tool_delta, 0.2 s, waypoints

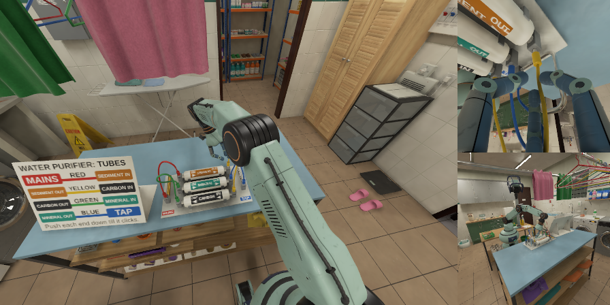R -18 547 508, 40 90 -19, 82 -26 50, 20, tips 0 -17 147, 15 9 146, -16 11 146. Base. Head -12 46. Camera 687, 0 72 70, 100 0 0

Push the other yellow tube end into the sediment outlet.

R502499508494506512502t500500500i501501500m499501500 B500500500
